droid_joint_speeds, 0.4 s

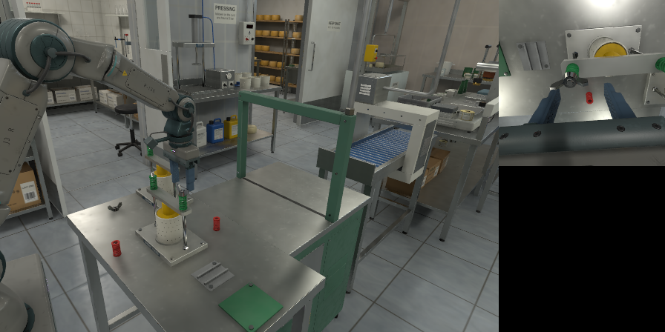R joints -19 25 0 97 1 57 9, 549 172 240, 2 1 -100, -18 98 1, 62. Torso joints 534. Base. Camera 196 -613 663, 55 73 -40, 81 -59 4

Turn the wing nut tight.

[-0.02, 0.04, 0.01, -0.25, -0.01, 0.21, 0.01, 0.40, 0.000, -0.001, 0.000, -0.003]
